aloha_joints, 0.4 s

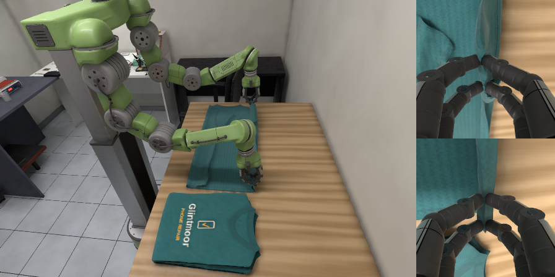R joints 6 1 43 64 141 118 136, 580 -244 65, 21 0 -98, 98 -2 21, 0, tips 18 -8 148, 18 7 149, -18 6 148, -18 -10 148. L joints 6 12 45 59 123 145 -65, 587 249 141, 9 0 -100, 100 -2 9, 0, tips 19 3 147, 18 -13 147, -18 -9 148, -18 6 147. Torso joints 790. Base. Camera 513 -874 809, -13 76 -64, 99 11 -7
[0.105, 0.208, 0.787, 1.035, 2.146, 2.526, -1.131, 0.00, 0.019, 0.003, 0.147, 0.018, -0.013, 0.147, -0.018, -0.009, 0.148, -0.018, 0.006, 0.147, 0.103, 0.017, 0.752, 1.119, 2.466, 2.065, 2.369, 0.00, 0.018, -0.008, 0.148, 0.018, 0.007, 0.149, -0.018, 0.006, 0.148, -0.018, -0.010, 0.148, 0.790, 0.000, 0.000, 0.000]

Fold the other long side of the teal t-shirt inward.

[0.106, 0.190, 0.830, 0.996, 2.167, 2.499, -1.111, 0.00, 0.019, -0.030, 0.125, 0.018, 0.032, 0.116, -0.018, 0.036, 0.114, -0.018, -0.036, 0.113, 0.098, 0.155, 0.654, 1.052, 2.490, 2.020, 2.398, 0.00, 0.018, 0.024, 0.126, 0.018, -0.039, 0.112, -0.018, -0.039, 0.112, -0.018, 0.036, 0.113, 0.790, -0.028, 0.001, 0.001]
